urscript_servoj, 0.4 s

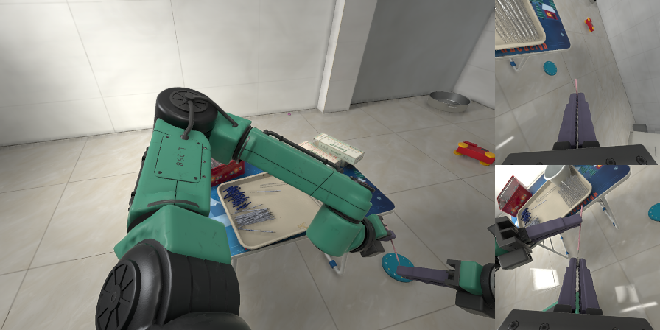R joints 108 -3 -121 71 157 -37 173, 475 187 587, -7 66 -75, 71 -50 -50, 4. L joints -47 105 30 125 -153 43 151, 512 266 586, 83 2 -56, 53 -36 77, 2. Torso joints 402. Camera 89 80 1048, 33 72 -61, 91 -42 0
servoj([1.8891, -0.0574, -2.1199, 1.2425, 2.7329, -0.6380, 3.0126]) # right
rq_move(243) # right
servoj([-0.8125, 1.8310, 0.5298, 2.1861, -2.6659, 0.7584, 2.6381]) # left
rq_move(250) # left
set_torso([0.402])

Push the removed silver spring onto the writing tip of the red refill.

servoj([1.8758, -0.0767, -2.1119, 1.2068, 2.7253, -0.6523, 3.0167]) # right
rq_move(254) # right
rq_move(254) # left
